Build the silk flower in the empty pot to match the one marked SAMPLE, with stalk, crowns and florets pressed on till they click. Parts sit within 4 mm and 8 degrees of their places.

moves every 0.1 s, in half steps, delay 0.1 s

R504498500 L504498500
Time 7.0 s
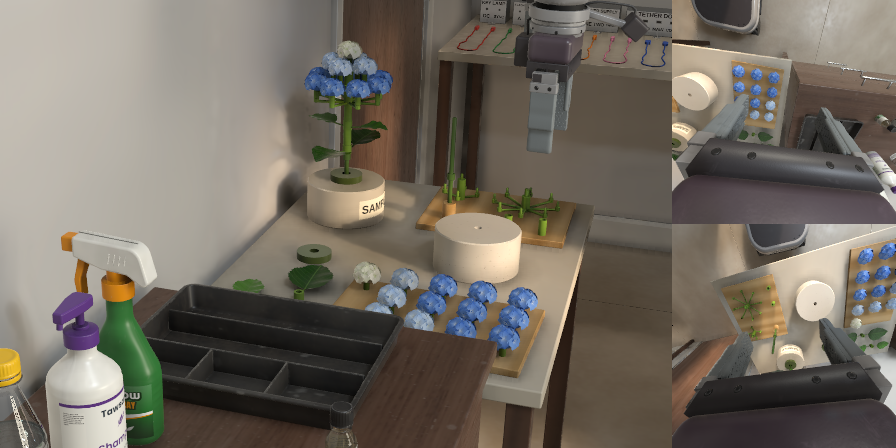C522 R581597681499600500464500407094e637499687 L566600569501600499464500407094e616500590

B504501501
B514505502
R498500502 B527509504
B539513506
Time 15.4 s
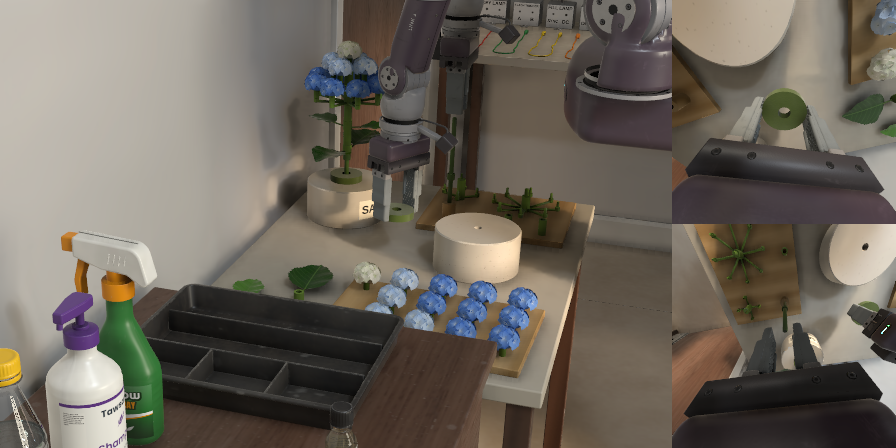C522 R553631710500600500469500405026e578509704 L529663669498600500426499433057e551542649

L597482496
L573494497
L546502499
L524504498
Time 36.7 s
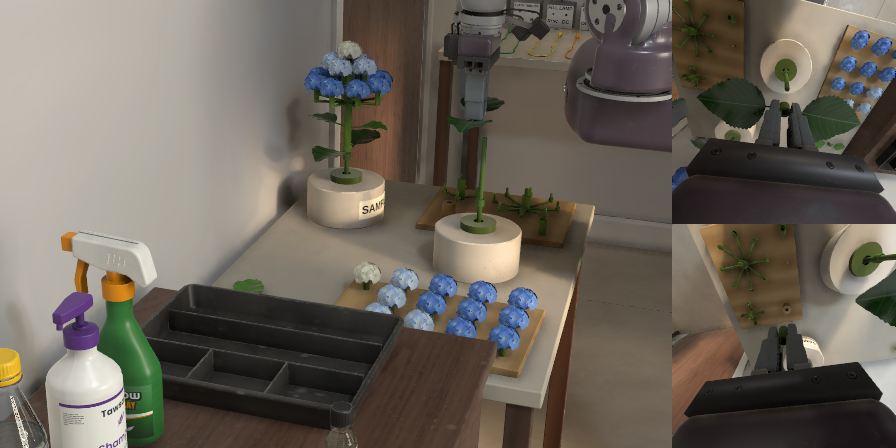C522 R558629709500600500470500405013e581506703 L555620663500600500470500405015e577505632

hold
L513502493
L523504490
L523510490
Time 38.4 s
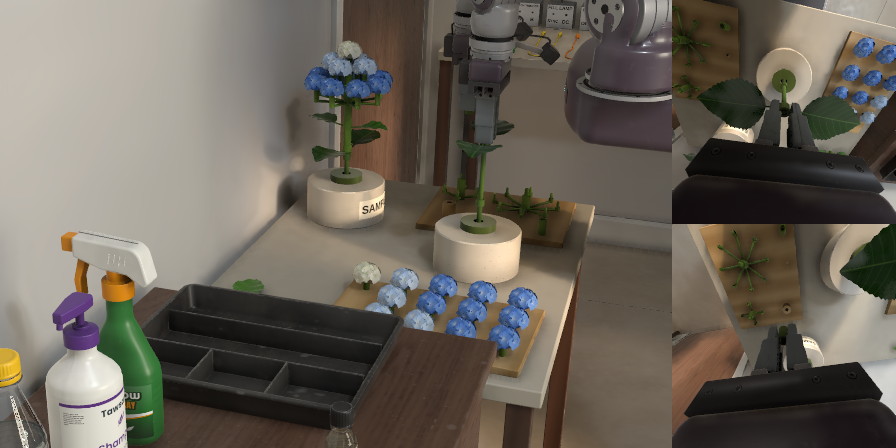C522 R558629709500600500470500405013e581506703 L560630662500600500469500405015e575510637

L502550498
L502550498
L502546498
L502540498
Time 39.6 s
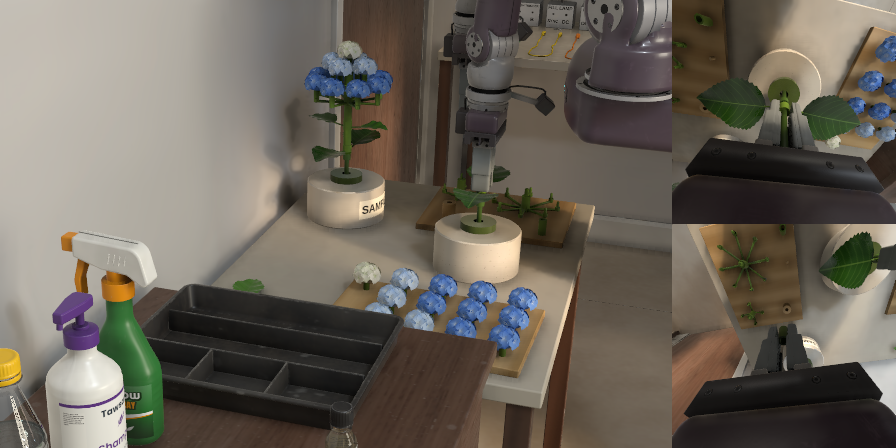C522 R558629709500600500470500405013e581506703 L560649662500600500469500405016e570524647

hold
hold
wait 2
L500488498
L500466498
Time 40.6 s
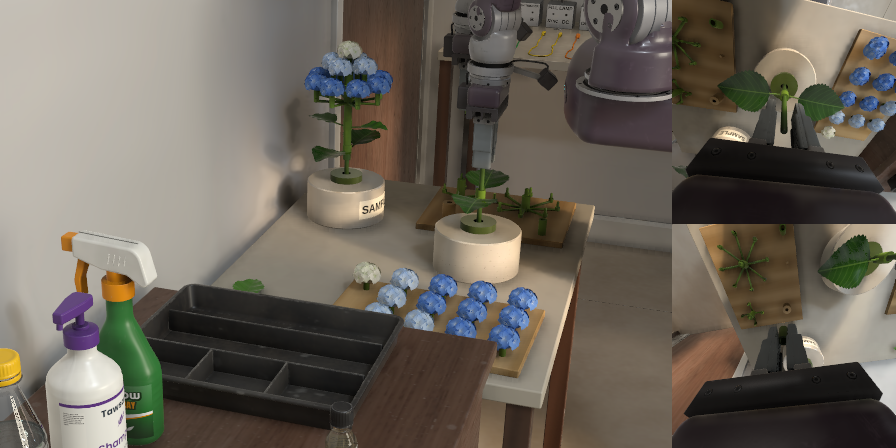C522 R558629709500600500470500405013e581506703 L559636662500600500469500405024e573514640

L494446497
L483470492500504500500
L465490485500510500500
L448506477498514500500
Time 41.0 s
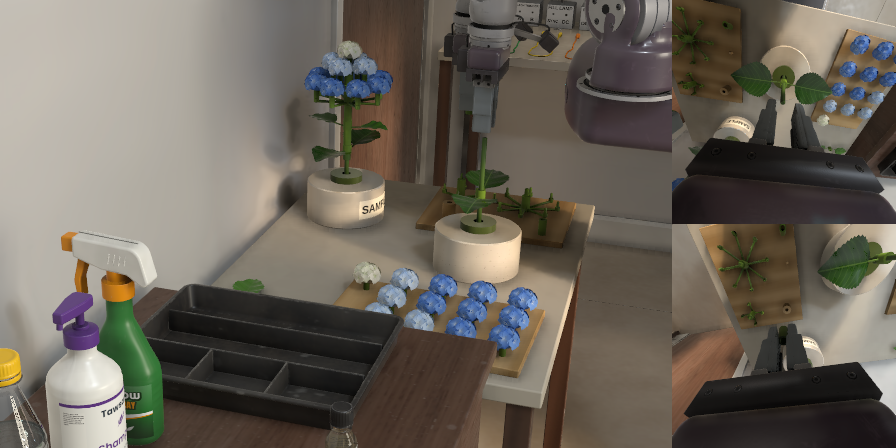C522 R558629709500600500470500405013e581506703 L558624661500600501468500405024e577506633

L427520469498524500500
L405534460500536500500
L392544453500546502500
L390548451500552504500
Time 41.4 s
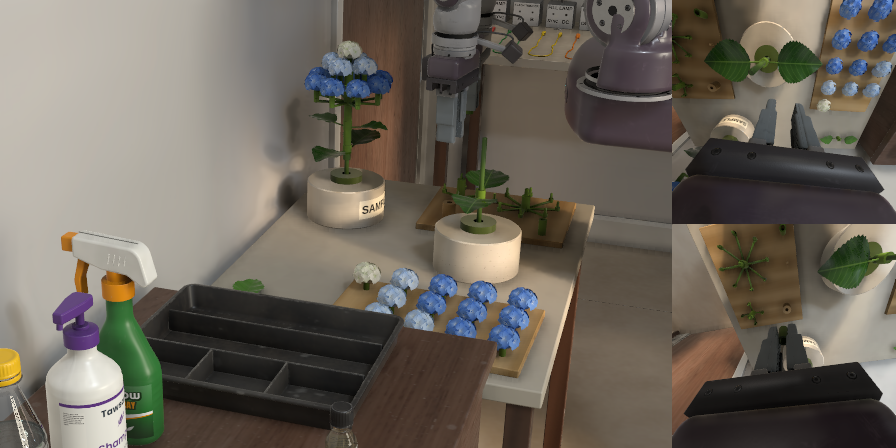C522 R558629709500600500470500405013e581506703 L542628654501600500451501413024e566510631

R503498490 L390550451500556504500
R505494474 L390552453500560504500
R505488452 L390554451500562504500
R505484432 L390554451500562504500
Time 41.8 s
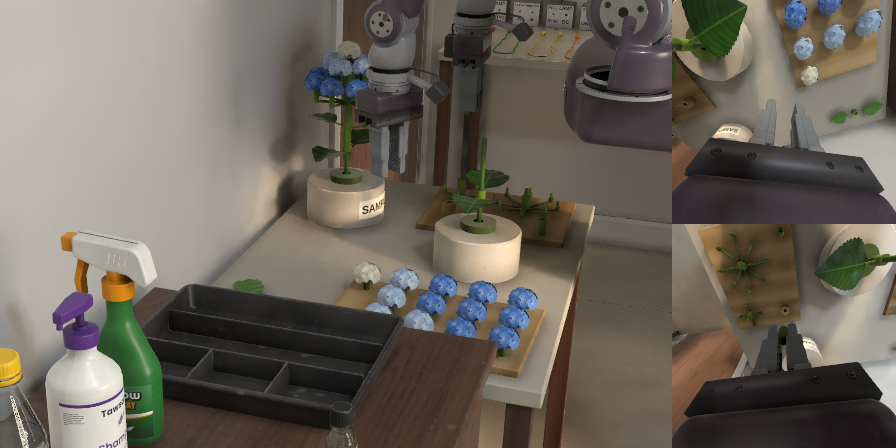C522 R558629707500600500470500405013e581506702 L518639644501600501419502441024e548522628

R506480414e508482444 L392554453500562504500
R510476400e512480437 L390556453500562504500
R510478398 L390556453500558504500
R509482408498502500500 L394558455500552504500
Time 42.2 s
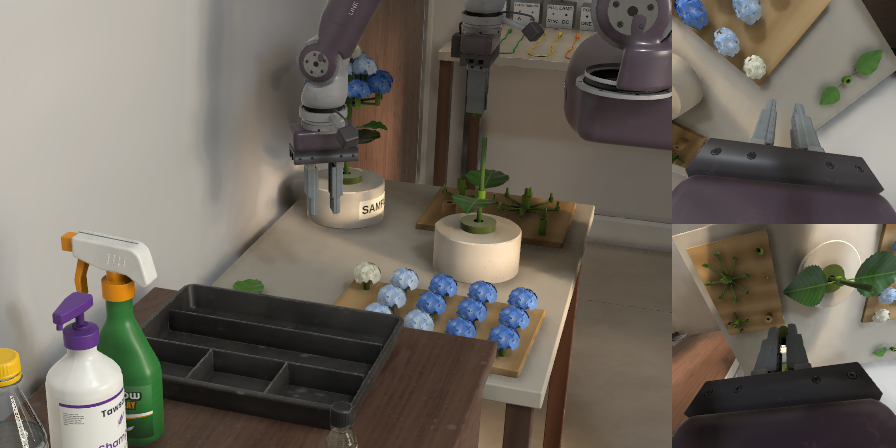C522 R560625689500600501470501405013e583502689 L494652633502600501401502485024e532538622

R507482424 L400556458500546504500
R506486444 L409554463499538506500
R503492466 L427550471499528506500
R503496486 L450544479500520504500
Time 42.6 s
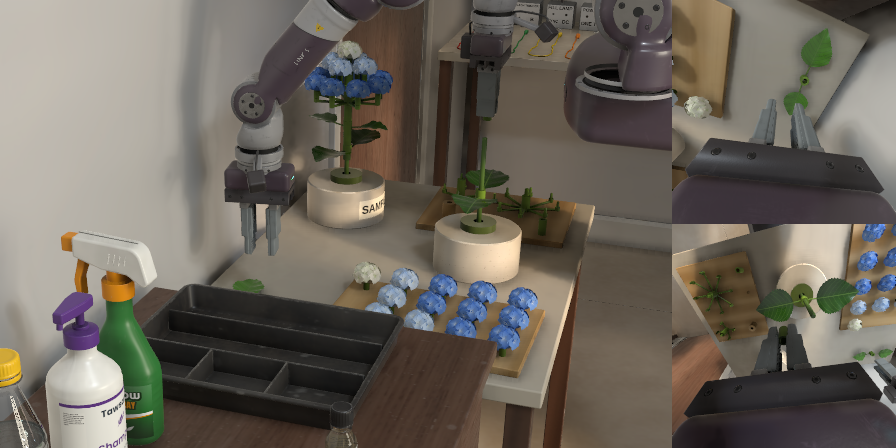C522 R561621672500600501469501405013e587500680 L472664623502600500402502519024e522560615

L473530489500512504500
L490512497
L498500500
hold
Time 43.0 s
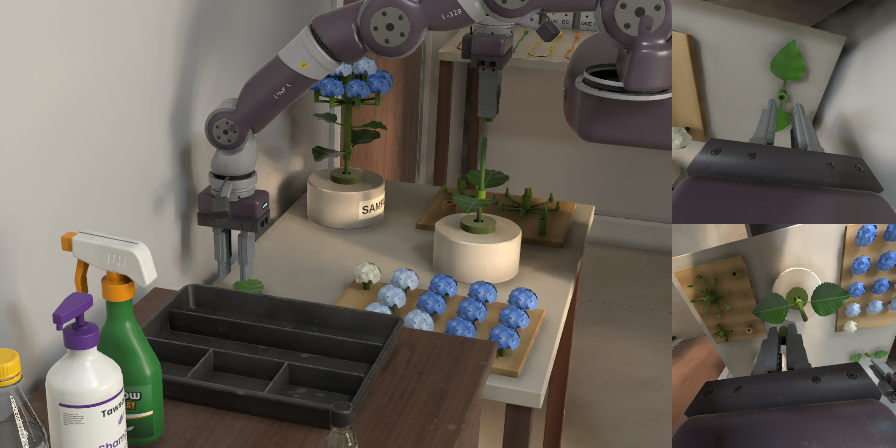C522 R561621670500600500469500405013e588500679 L465671620501600500404501529024e520573613

hold
hold
hold
L504498502
hold
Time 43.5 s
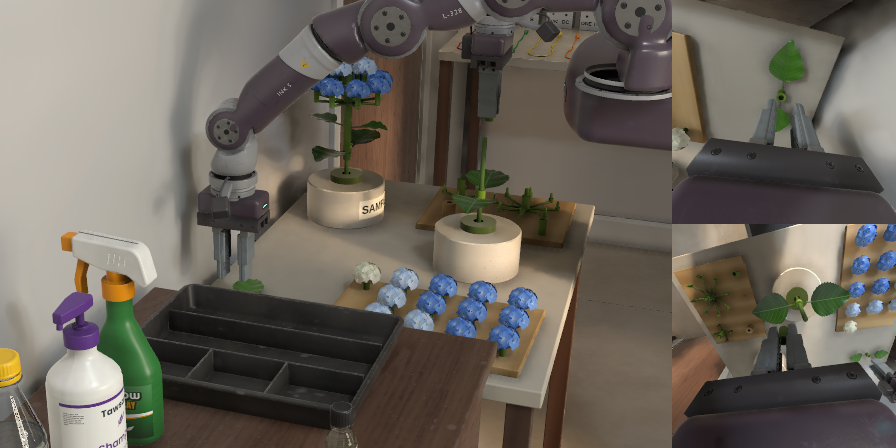C522 R561621670500600500469500405013e588500679 L464671620500600500404500529024e520573613

L502496502
hold
hold
R496500481
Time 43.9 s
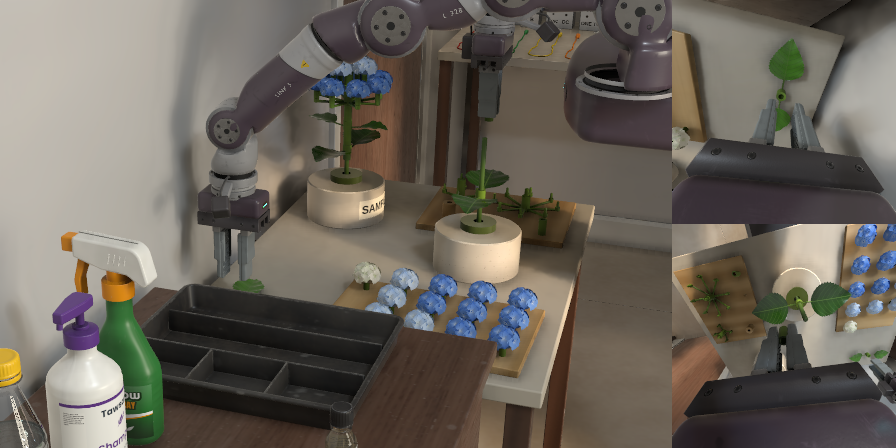C522 R561621670500600500469500405013e588500679 L464671620500600500404500529024e520573613

R490504463
R488510461
R491516467
R496518481
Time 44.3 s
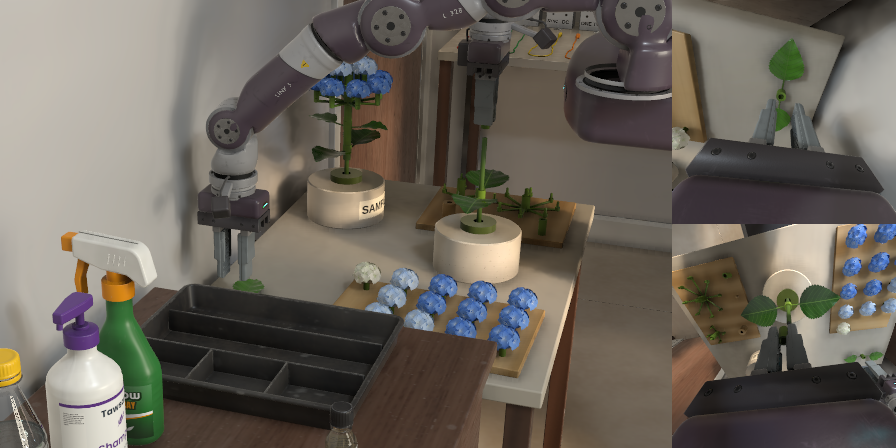C522 R559623663500600501469500405013e586502675 L464671620500600500404500529024e520573613

R500516496
R504516502
R504514502
R504514502
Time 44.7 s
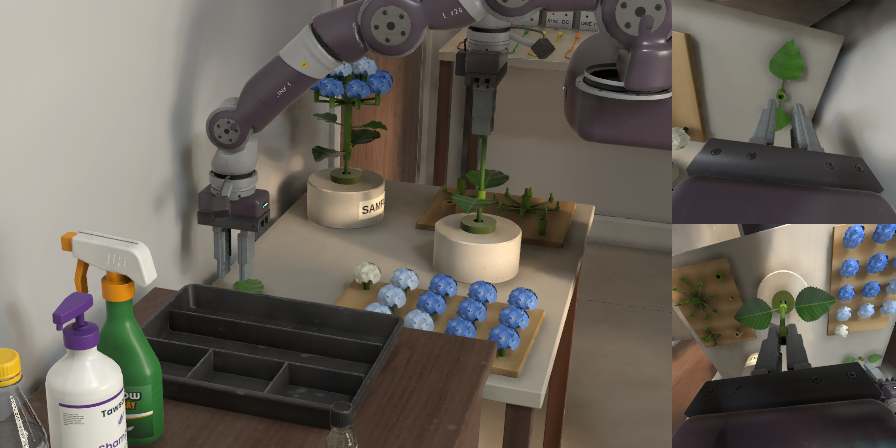C522 R558626661500600500469500405013e583504673 L465671620500600500404500529024e520573613

hold
hold
hold
R506502503
R506496503
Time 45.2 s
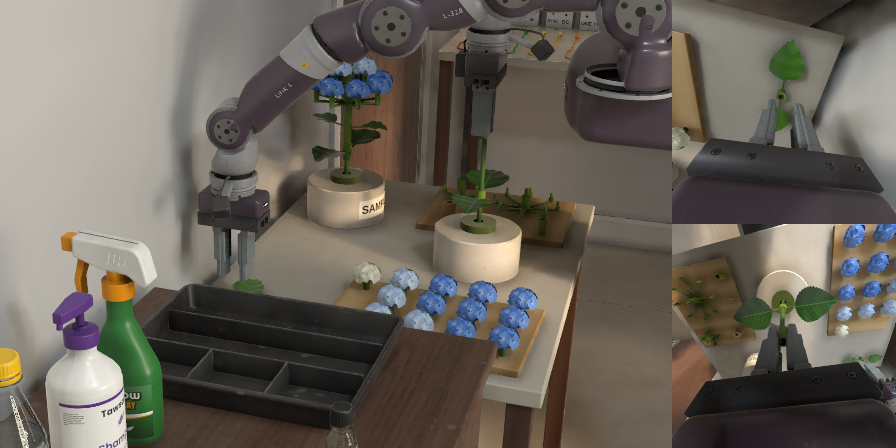C522 R558626661500600500469500405013e583505673 L465671620500600500404500529024e520573613

R506494503
R506496501
R506506501
R504512502
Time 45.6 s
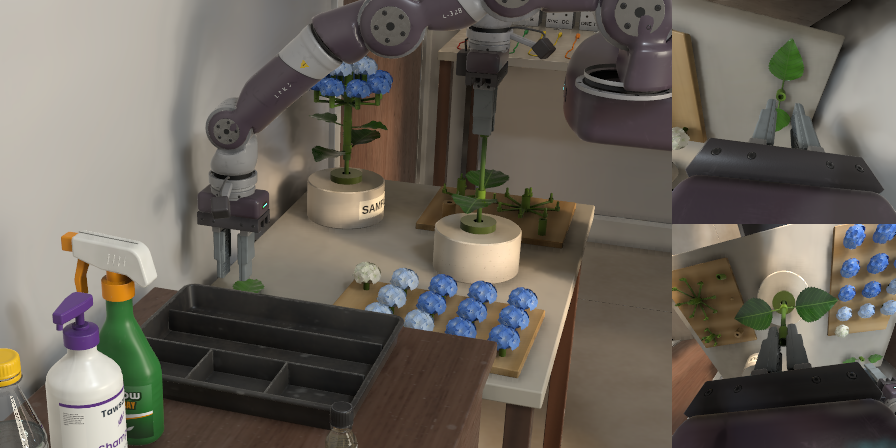C522 R559626662500600500469500405013e584504673 L464671620500600500404500529024e520573613

R502508502
hold
hold
hold
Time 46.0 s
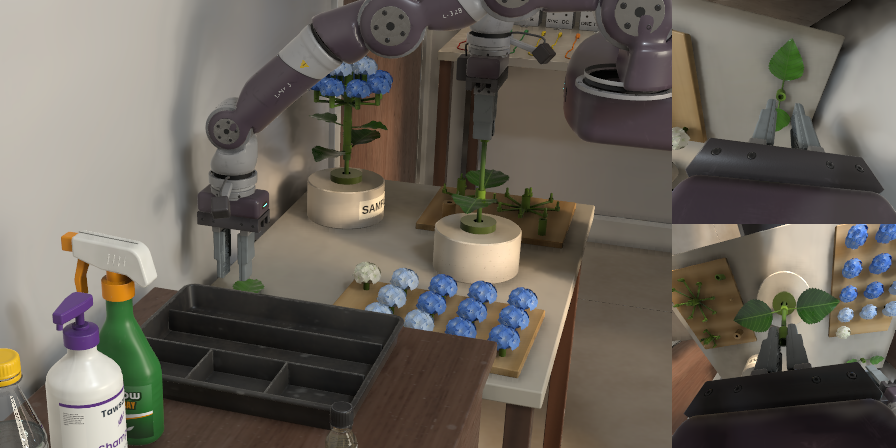C522 R559628662500600500469500405013e582506672 L464671620500600500404500529024e520573613

R502520500
R502540500
R502552500
R502556502
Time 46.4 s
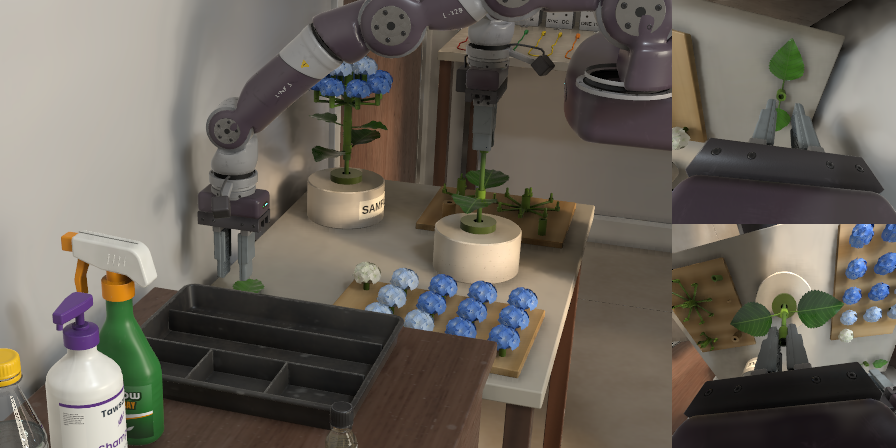C522 R559634662500600500469500405013e579509671 L464671620500600500404500529024e520573613

R502554502
R504550500
R502538500
R502524502
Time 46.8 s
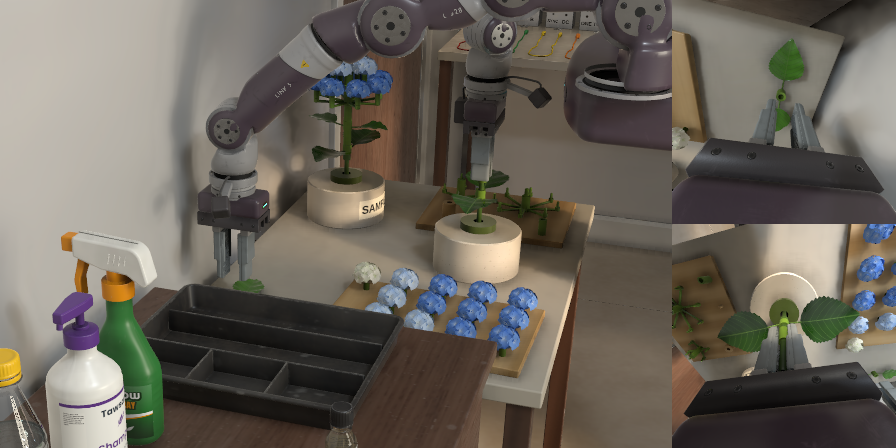C522 R559646662500600500469500405013e572519668 L464671620500600500404500529024e520573613

R502512502
R504502500
hold
hold
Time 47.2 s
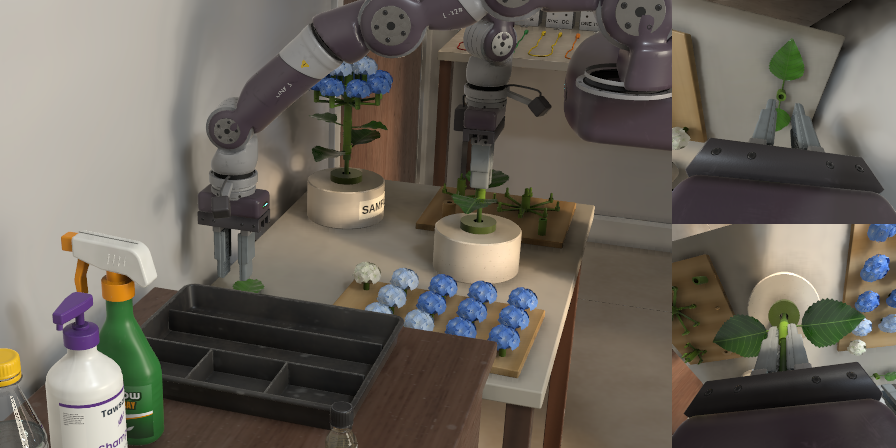C522 R559648662500600500469500405013e570522667 L464671620500600500404500529024e520573613

R502498500
hold
hold
hold
R502498502500500500513
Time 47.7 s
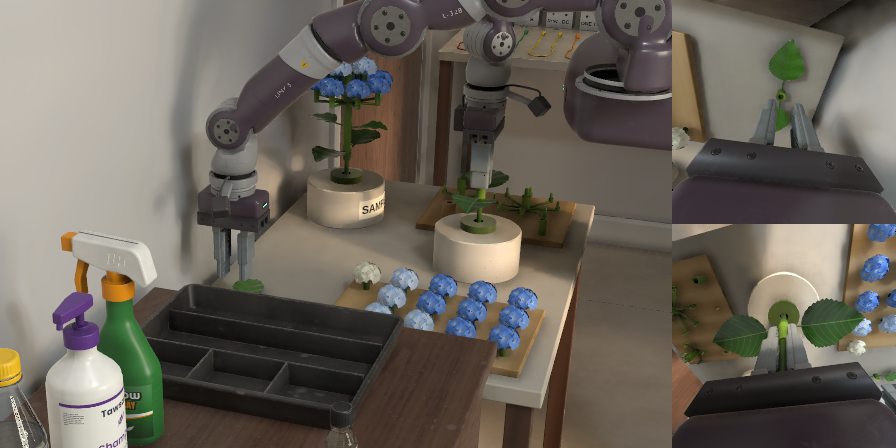C522 R559648661500600500469500405013e570522667 L464671620500600500404500529024e520573613

hold
hold
hold
hold
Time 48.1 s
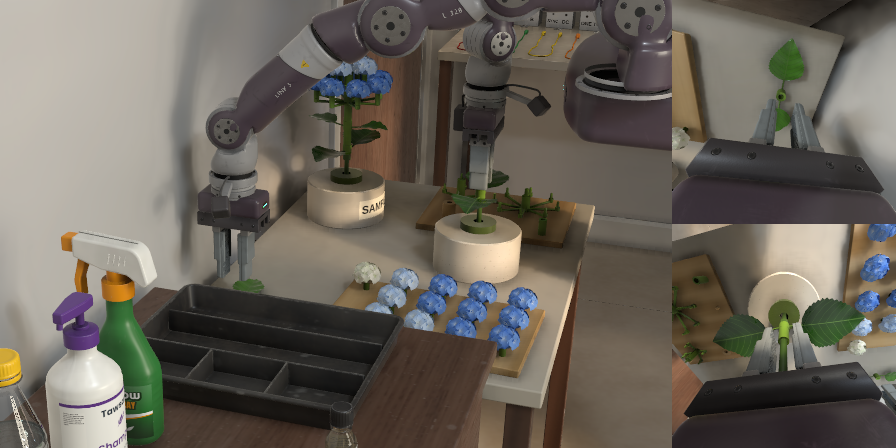C522 R559648662500600500469500405026e570522667 L464671620500600500404500529024e520573613

R504484500
R504464500
R502438500
R502418502
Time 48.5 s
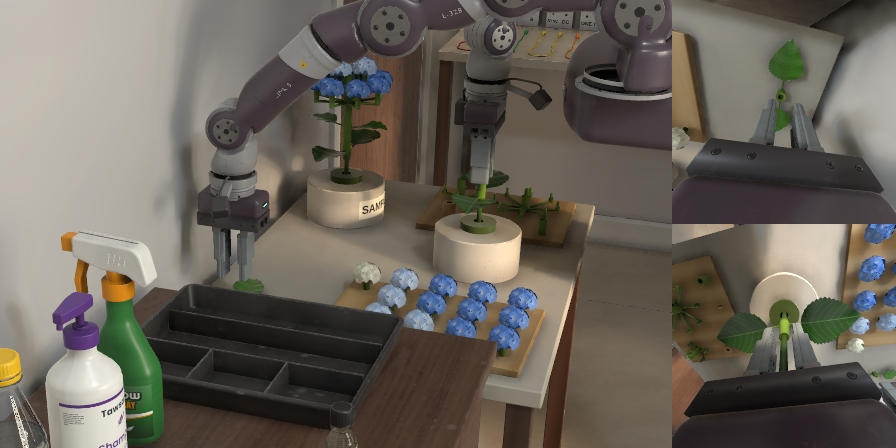C522 R559644662500600500469500405026e572519668 L464671620500600500404500529024e520573613

R502418502
R502432502
R502450504
R507472511
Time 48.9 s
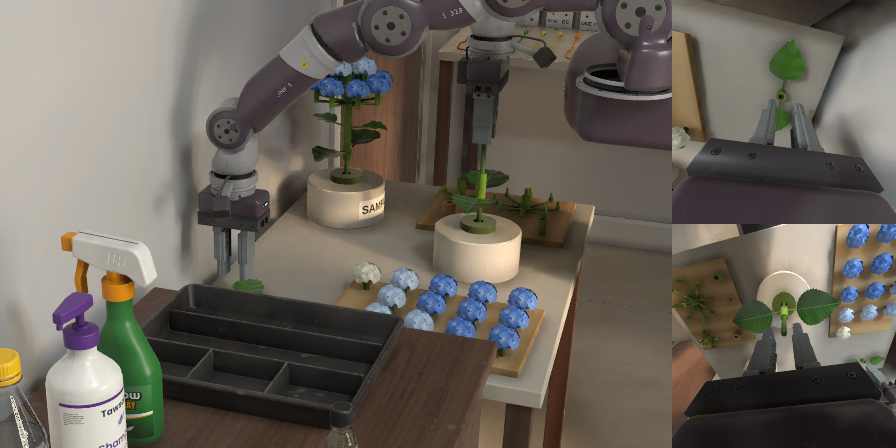C522 R559627662499600500469500405026e583505673 L465671620500600500404500529024e520573613

R512490525
R514504540
R520524558
R527540573
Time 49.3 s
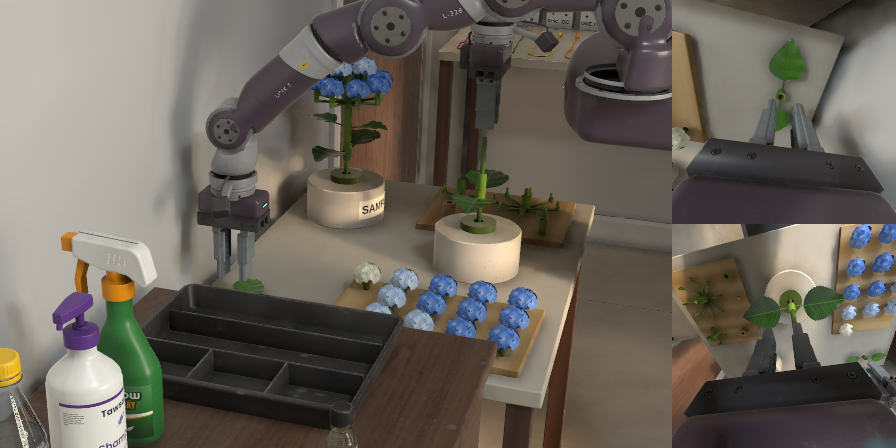C522 R561624667500600500469500405026e585503676 L464671620500600500404500529024e520573613

R532556584 L504508500
R533566590 L506520497
R531572590e441562569 L506530497
R532576586500498500500e442572581 L506536497
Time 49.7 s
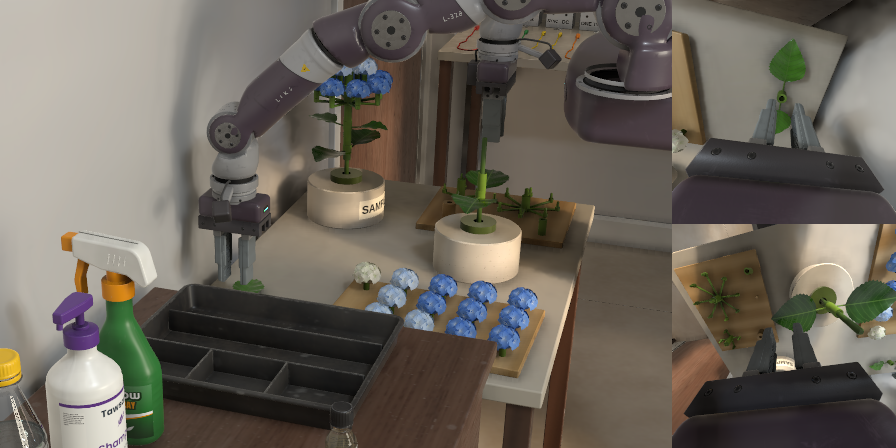C522 R566636685500600500469500405026e576510686 L465673620500600500404500529024e520575613

R527572575 L506532499
R526570563502500502500 L504522498
R518558542 L504510500
R510546521 L502502500
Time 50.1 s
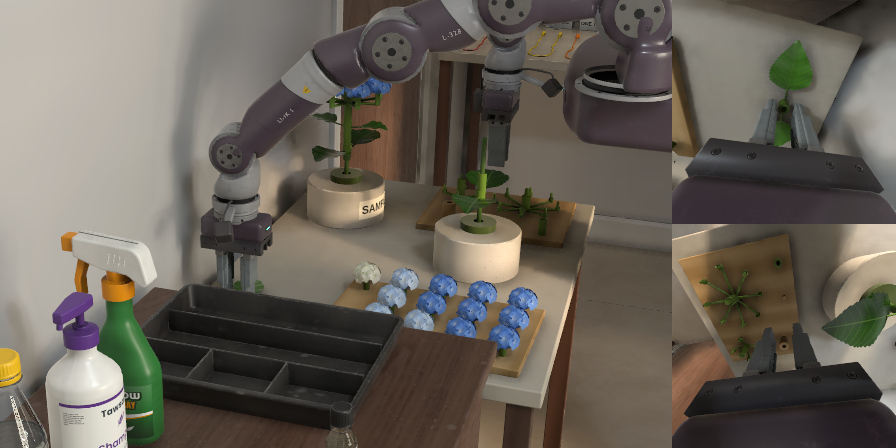C522 R572653702500600499470499405026e566526704 L465680620500600500404500529024e521582613

R505526509
L502498498
R500500500
hold
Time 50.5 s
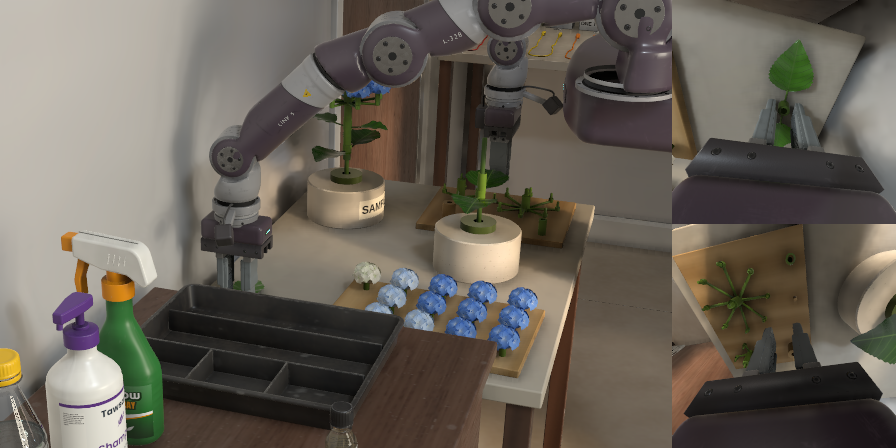C522 R573659705500600500469500405026e564533708 L465681620500600500404500529024e521582613

hold
hold
L502498500500500500476
hold
hold
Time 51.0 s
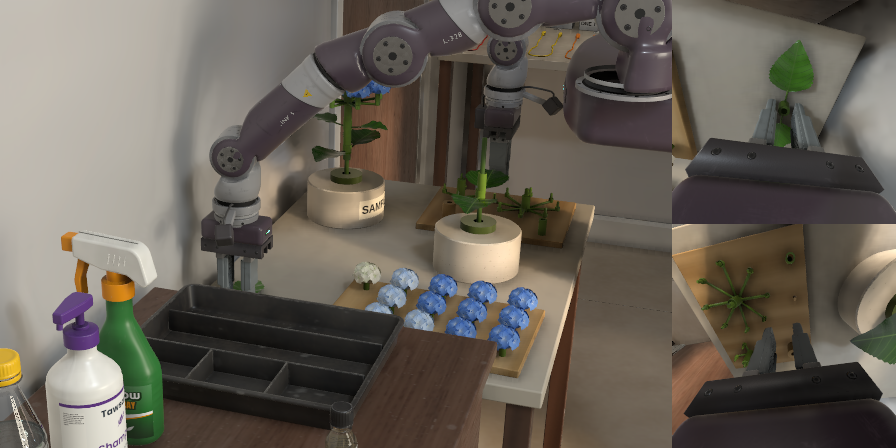C522 R573660705500600500470500405026e564533707 L465681620500600500404500529015e521583613

hold
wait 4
L504492500
L508482503500498500500
L515470508500490500500
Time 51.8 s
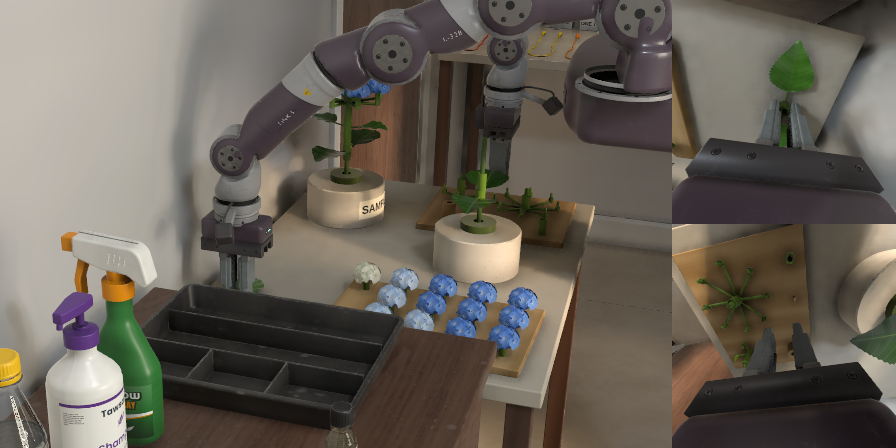C522 R573660705500600500470500405026e564533707 L466680620500600500404500529015e521582613

L530458517500480500500
L548448527500468498500
L563440536500454498500
L568440539500444498500
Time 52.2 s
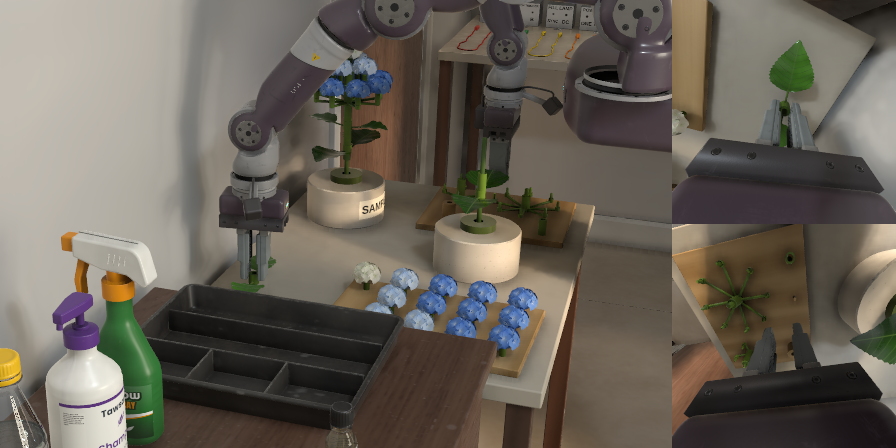C522 R573660705500600500470500405026e564533707 L473671624499600500400499510015e522567615

L567444539500440496500
L565448537500438496500
L561452534500440496500
L561452534500440498500
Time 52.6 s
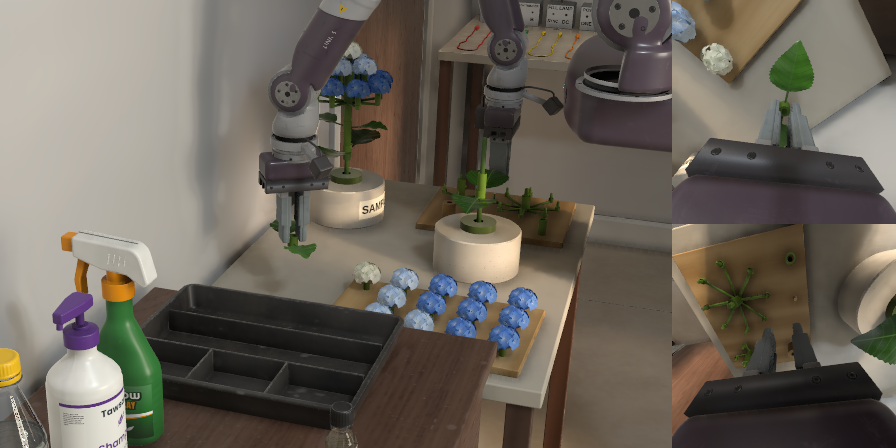C522 R573660705500600500470500405026e564533707 L487659633499600500406499465015e528549621

L561452536500438498500
L563452536500440496500
L565452537500440496500
L568448539500440498500
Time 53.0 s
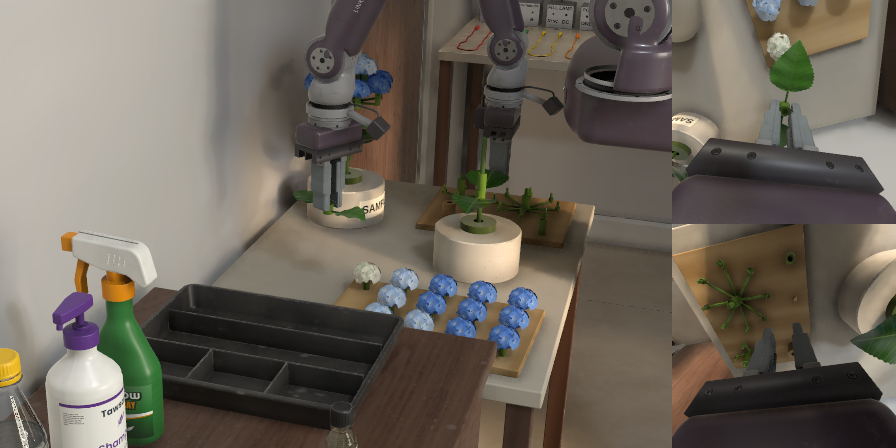C522 R573660705500600500470500405026e564533707 L500649641499600500432500427015e536536626

L570446541500444498500
L565448539500452498500
L551462529500468498500
L534474519500482498500
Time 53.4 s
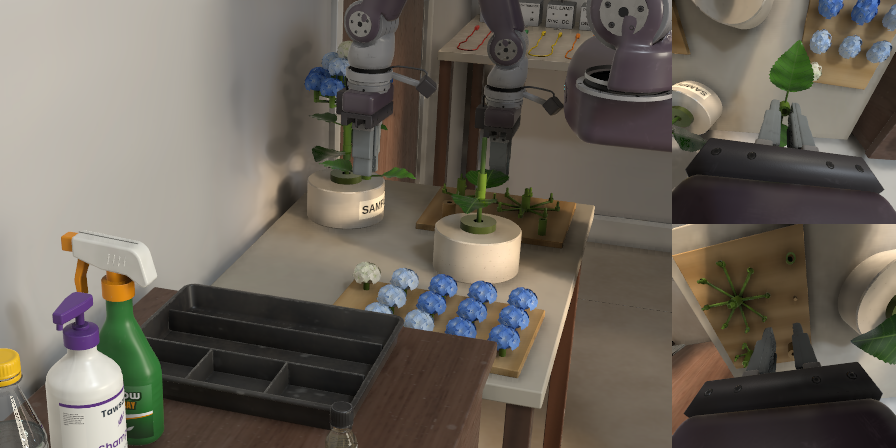C522 R573660705500600500470500405026e564533707 L514638650499600500464499407015e547524631

L515488508
L504496502502498498500
hold
hold
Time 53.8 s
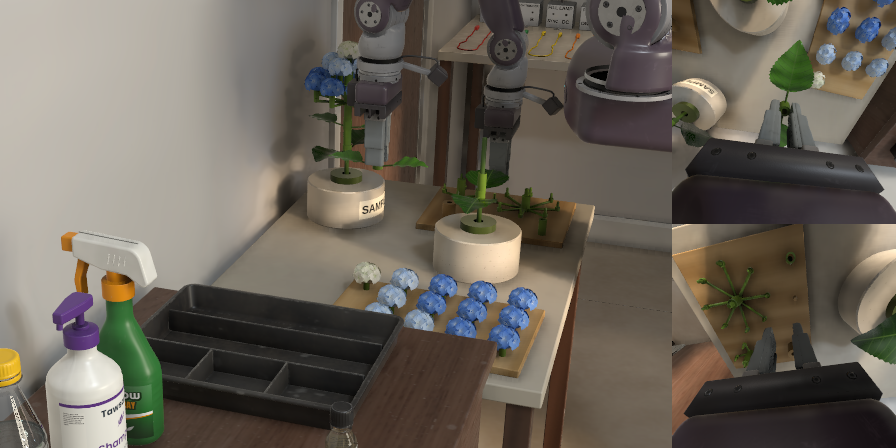C522 R573660705500600500470500405026e564533707 L517636652500600500469500405015e550521632

B497500500
B486501500
R504498498 B471502501
L511494495500500502500 B460503501
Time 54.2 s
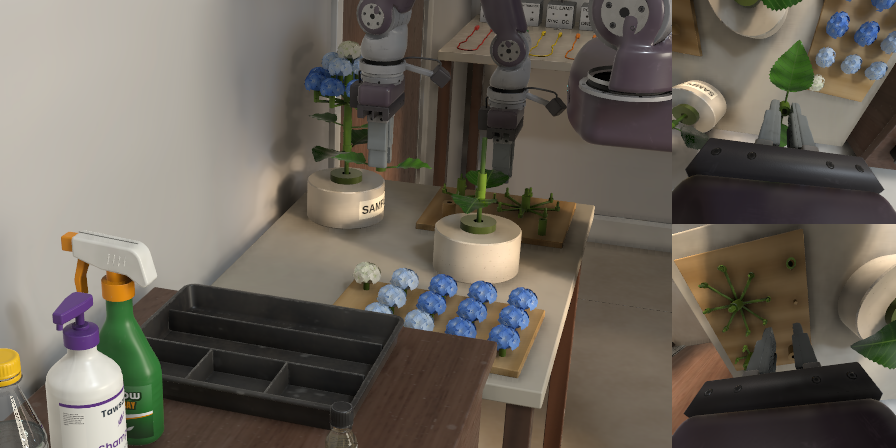C522 R575660704500600500470500405026e566533706 L520637651501600500469500405015e552521631

B458503501
B465502501
B480501500
hold
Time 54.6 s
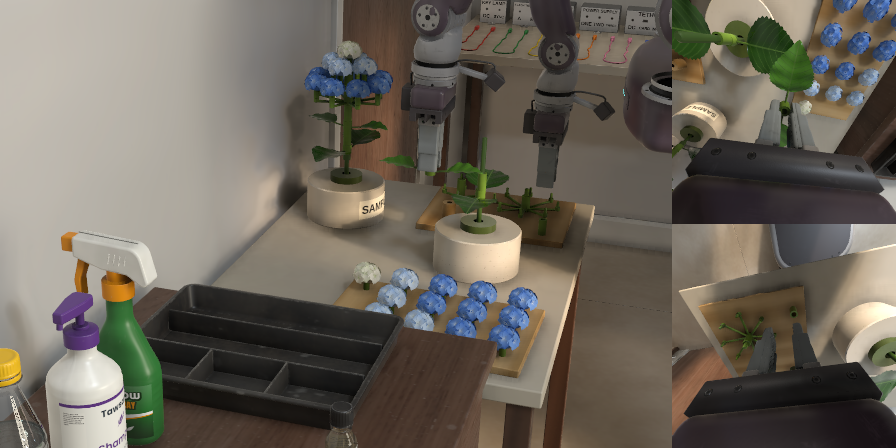C522 R593659696499600500470500405026e581533700 L538635643499600500470500405015e568521624

hold
hold
hold
hold
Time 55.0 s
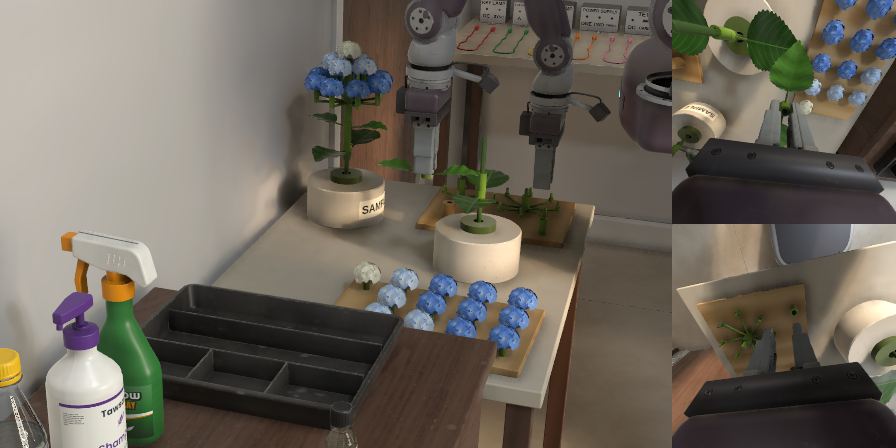C522 R591660697500600500470500405026e583533700 L535636644500600500470500405015e569521624

hold
hold
hold
hold
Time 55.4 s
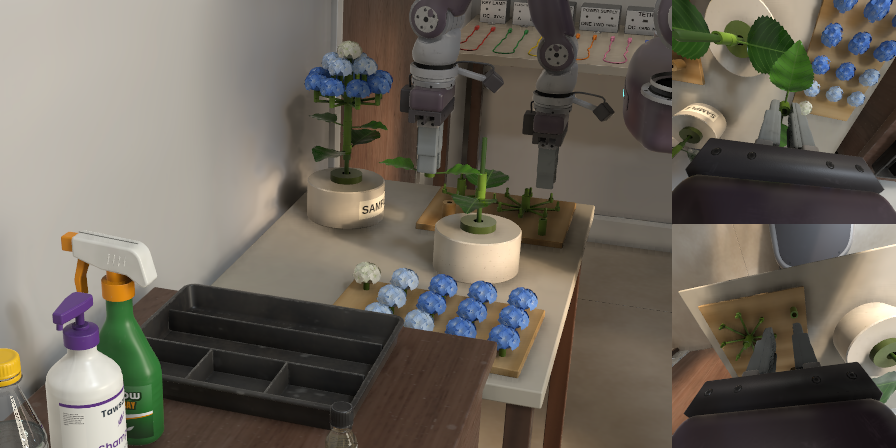C522 R592660697500600500470500405026e583533700 L536636644500600500470500405015e569521624

L506496499
L518488502
L531478507
L553464513
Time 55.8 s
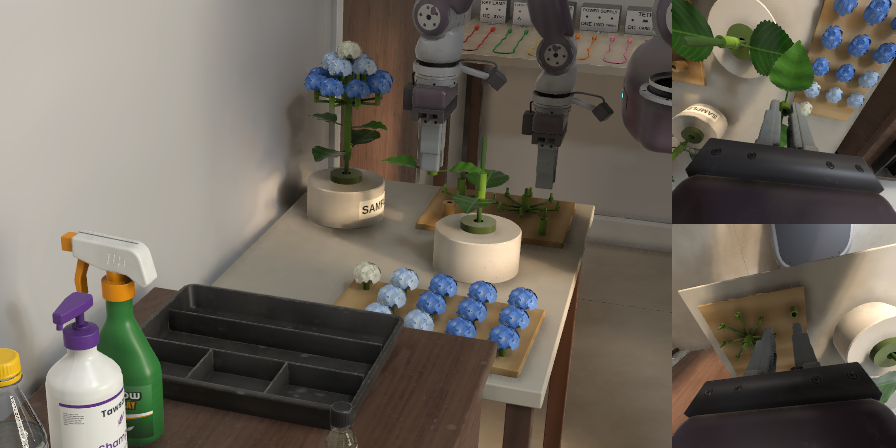C522 R592660697500600500470500405026e583533700 L538634644500600500470500405015e570520624

L568454519
L576452520
L576452520
L561460514
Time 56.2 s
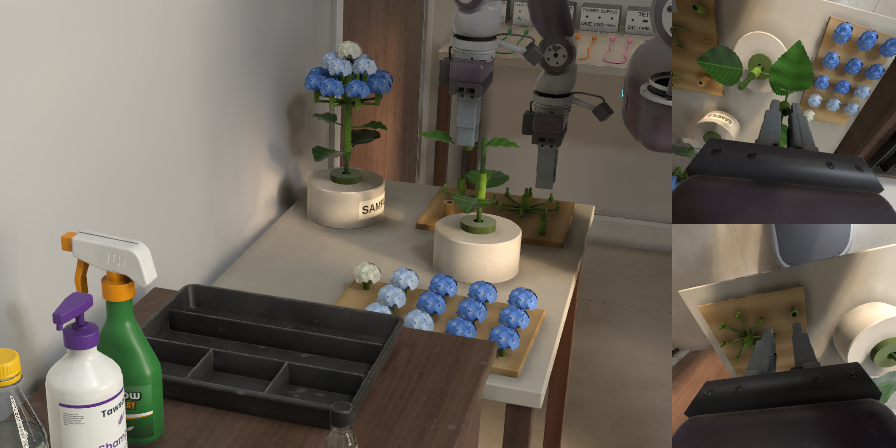C522 R592660697500600500470500405026e583533700 L553625649499600500470500405015e581511624

L539474510
L522486504
hold
hold
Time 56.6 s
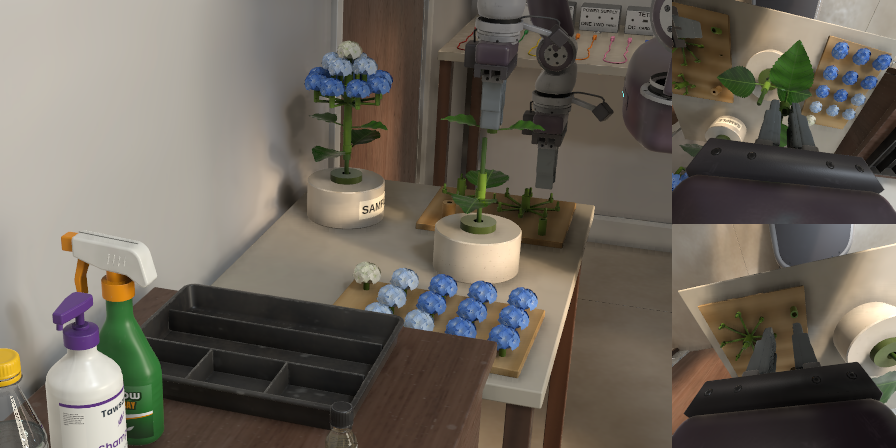C522 R592660697500600500470500405026e583533700 L560620651500600500470500405015e589506622

hold
hold
hold
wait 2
L501500510500498500500
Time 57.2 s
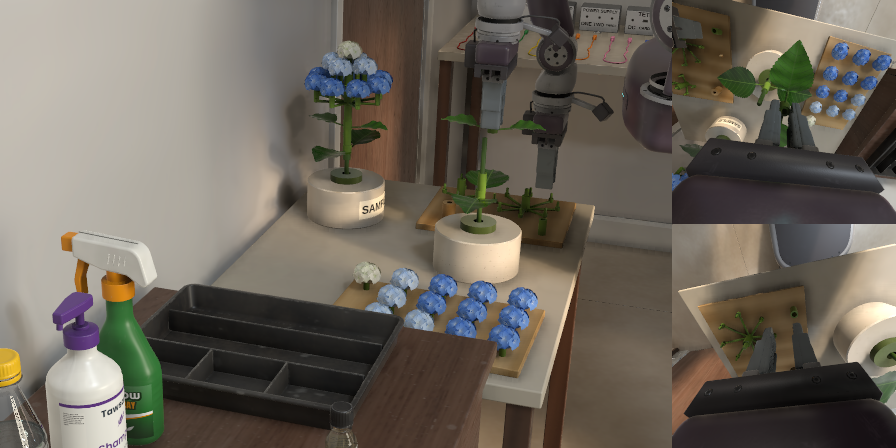C522 R592660697500600500470500405026e583533700 L560620651500600500470500405015e589506622

L500500524
L500502536
L500506540
L501510534
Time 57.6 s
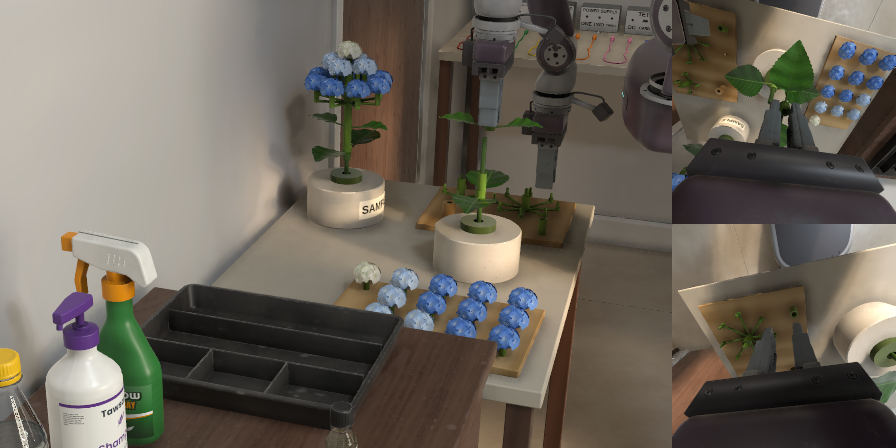C522 R592660697500600500470500405026e583533699 L560621657500600500471500404015e588508625

L500514522
L501514510
L502514500
L502514498
